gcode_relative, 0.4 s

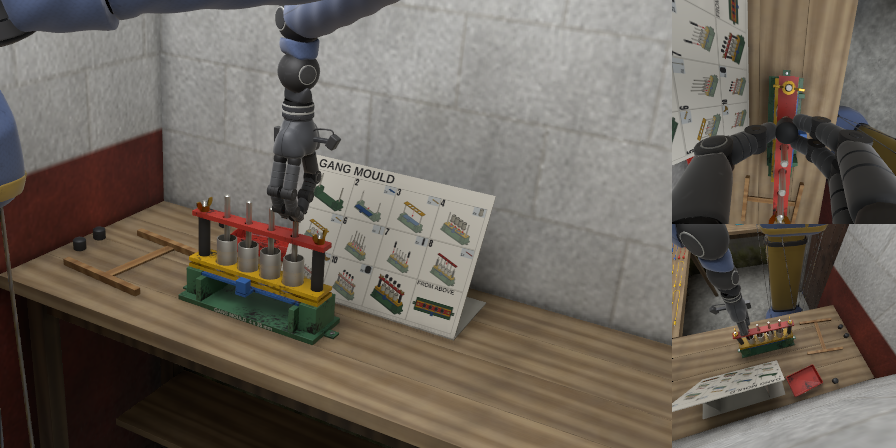R 649 -320 252, 0 -4 -100, -99 -11 0, 17, tips 0 -20 176, 15 21 177, -15 19 177. Base. Camera -565 -1237 860, 76 52 -39, 58 -81 6

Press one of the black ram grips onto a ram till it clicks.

G91 G1 X-0.4 Y0.3 Z-3.8 A0.0 B0.0 C0.0 S12.9
M100 (thumb) 0.0 -25.0 10.4
M100 (index) 0.0 20.6 7.2
M100 (middle) 0.0 20.3 7.3
